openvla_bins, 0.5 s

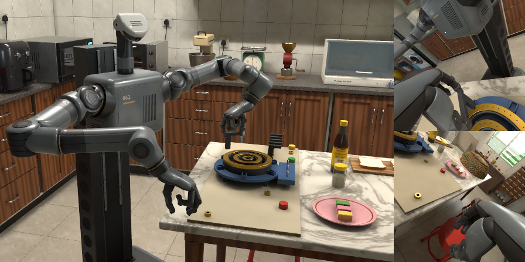R -46 221 1177, -2 96 29, 100 0 8, 30, tips 17 23 123, 26 70 125, 6 70 124, -13 40 66. L 143 8 1629, -2 95 31, 93 -10 37, 32, tips 16 -14 124, 26 -79 125, 6 -45 63, -14 -42 56. Base. Camera 681, 2 -96 -29

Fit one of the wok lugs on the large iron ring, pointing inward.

128 128 128 128 128 128 82 128 128 128 128 128 128 128 128 128 128 128 128 109 170 127 128 119 125 43 127 127 127 128 128 127 128 128 128 128 128 128 128 128 128
